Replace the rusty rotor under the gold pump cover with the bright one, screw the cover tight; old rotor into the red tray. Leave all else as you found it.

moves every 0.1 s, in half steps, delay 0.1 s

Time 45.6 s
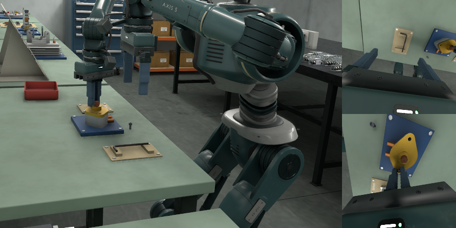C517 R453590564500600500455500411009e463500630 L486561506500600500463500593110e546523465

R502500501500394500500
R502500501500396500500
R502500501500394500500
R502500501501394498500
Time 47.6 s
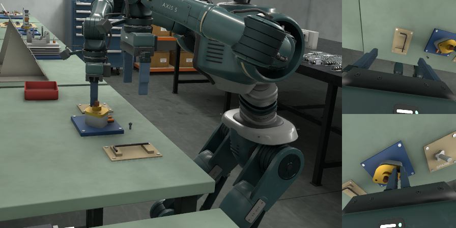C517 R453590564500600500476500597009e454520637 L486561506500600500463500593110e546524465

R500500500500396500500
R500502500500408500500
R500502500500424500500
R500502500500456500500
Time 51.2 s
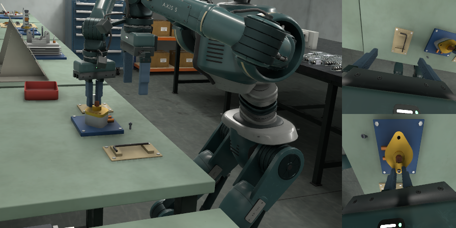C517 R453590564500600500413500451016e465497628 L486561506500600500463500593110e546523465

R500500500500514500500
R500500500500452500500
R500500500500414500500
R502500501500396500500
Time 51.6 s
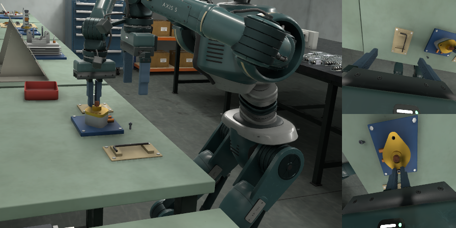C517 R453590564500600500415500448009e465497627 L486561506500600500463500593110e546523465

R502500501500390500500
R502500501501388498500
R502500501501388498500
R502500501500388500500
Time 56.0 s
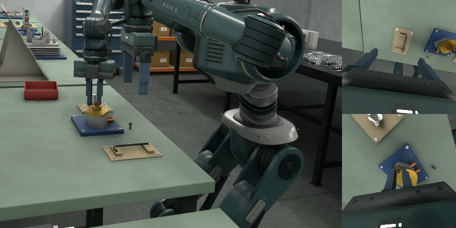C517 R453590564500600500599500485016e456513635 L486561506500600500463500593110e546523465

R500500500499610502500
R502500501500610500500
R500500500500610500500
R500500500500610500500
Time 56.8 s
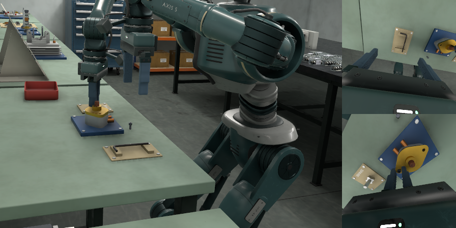C517 R453590564500600500466500406016e461502631 L486561506500600500463500593110e546523465

R500498500500610500500
R500500500500608500500
R500500500500598500500e520474479
R500500500500574500484
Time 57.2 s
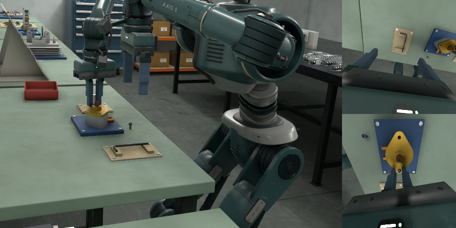C517 R453590564500600500409500458016e465497627 L486561506500600500463500593110e546523465

R500500500500514500500
R500500500500454500500
R502500501500414500500
R502500501500396500500
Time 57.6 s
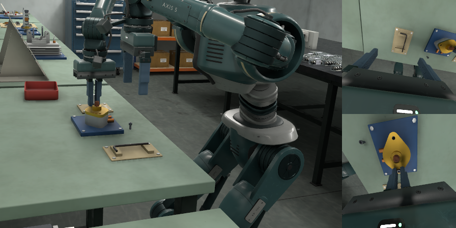C517 R453590564500600500415500448009e465497627 L486561506500600500463500593110e546523465

R500500500500388500500
R500500500500388500500
R500500500500390500500
R500500500500388500500
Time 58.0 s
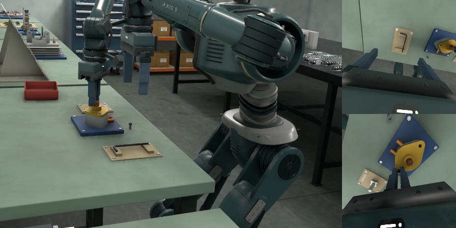C517 R453590564499600500480500402009e461503631 L486561506500600500463500593110e546523465

R502500501502388501500
R502500501502388501500e491518507
R502500501501390498500
R502500501501390498500
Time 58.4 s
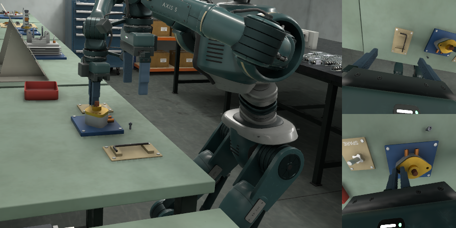C517 R453590564499600500559500420009e458508634 L486561506500600500463500593110e546523465

R502500501501388498500
R502500501500388500500e494516504
R502500501500388500500
R502500501501390498500
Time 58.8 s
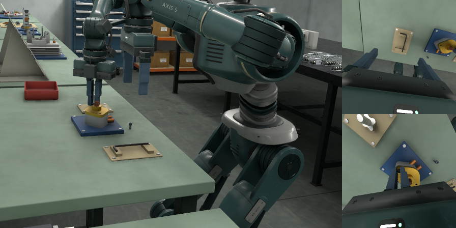C517 R453590564500600499599500490009e457512635 L486561506500600500463500593110e546523465

R502500501501390498500
R502500501500390500500e496512505
R502500501500388500500
R502500501502388501500
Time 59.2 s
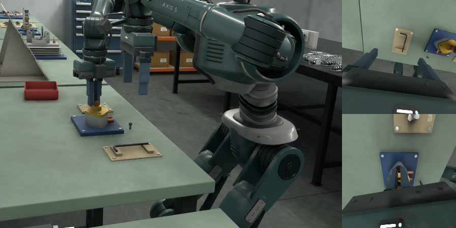C517 R453590564500600499575501566009e455516637 L486561506500600500463500593110e546523465

R502500501502388501500
R502500501501388498500
R502500501501390498500e497510501
R502500501503390499500
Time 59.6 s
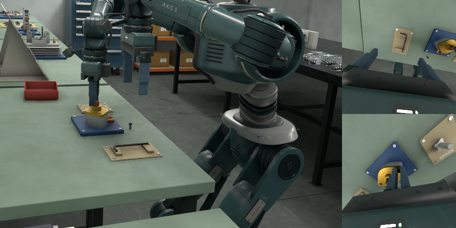C517 R453590564500600500501500600009e454520637 L486561506500600500463500593110e546523465

R502500501502388501500
R502500501500390500500
R502500501501402498500
R502500501501422498500e500502500
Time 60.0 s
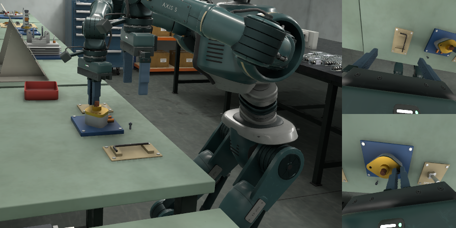C517 R453590564500600500423500563009e454523638 L486561506500600500463500593110e546523465

R502500501500454500500
R502500501500484500500
hold
hold
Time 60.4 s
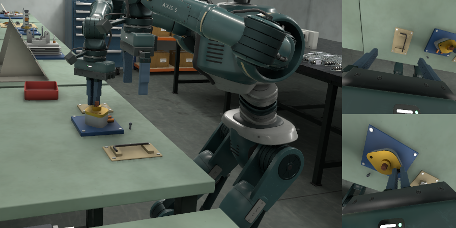C517 R453590564500600500411500546009e454522638 L486561506500600500463500593110e546524465

R502500501500532500510
R502500501500568500507
R500500500500592500500
R500500500500604500500
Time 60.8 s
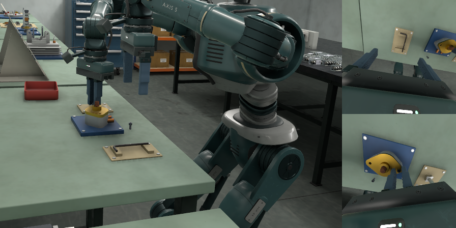C517 R453590564500600500430500572016e454522638 L486561506500600500463500593110e546524465

R500500500500610500500e503484497
R500500500500610500500
R500500500500612500500
R500500500498612499500
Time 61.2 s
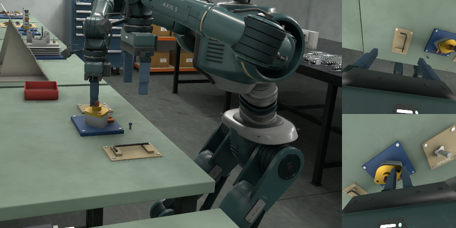C517 R453590564500600500516500599016e455519637 L486561506500600500463500593110e546523465

R500500500498610499500e504484499
R500500500500610500500
R500500500500612500500
R500500500500612500500
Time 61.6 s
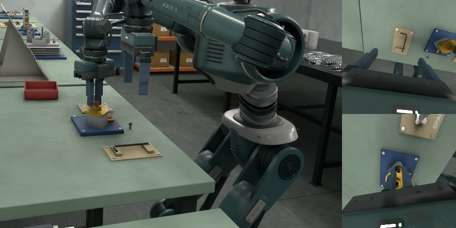C517 R454590564500600500577500564016e455516637 L486561506500600500463500593110e546524465

R500500500500612500500e506480494
R501498498500612500500
R498498499500610500500
R498500499500610500500
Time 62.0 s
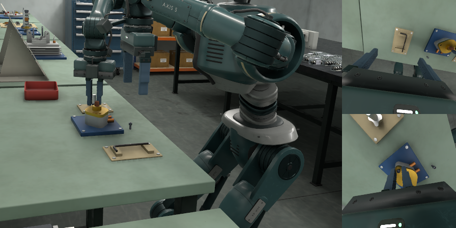C517 R453589564500600500597500475016e457512635 L486561506500600500463500593110e546524465

R500500500499612502500
R500500500499612502500e510474491
R502500501500610500500
R500500500500610500500
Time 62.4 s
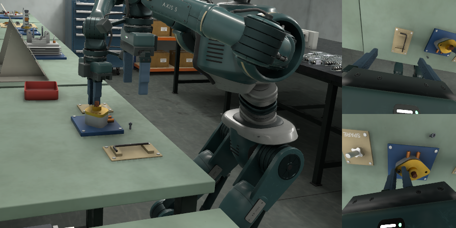C517 R453589564500600500556500417016e458509634 L486561506500600500463500593110e546523465

R500500500500612500500
R500500500500612500500
R500500500500612500500e515472486
R498500499499610502500
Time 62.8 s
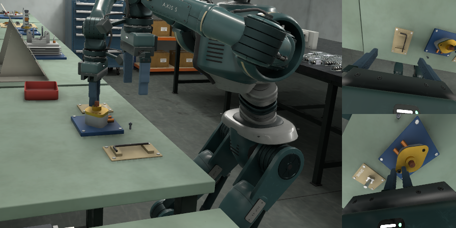C517 R454590564500600500476500403016e460504632 L486561506500600500463500593110e546523465

R500500500499612502500
R500500500498608499500
R500500500498596499500
R500500500500574500484
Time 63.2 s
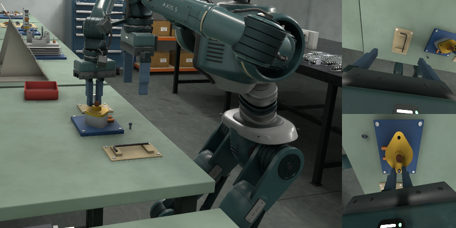C517 R453590564500600500409500458016e464497628 L486561506500600500463500593110e546523465

R502500501500514500500
R500498500500452500500
R502498501501412498500
R500498500503396499500
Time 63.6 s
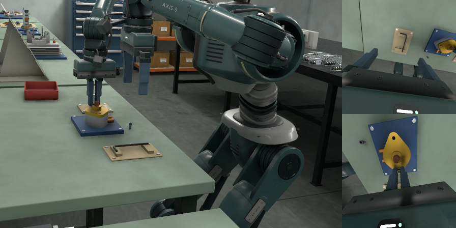C517 R453590564500600500415500447009e464498628 L486561506500600500463500593110e546523465

R500498500500392500500
R500498500500390500500
R500500500500388500500e490520511
R500500500500388500500
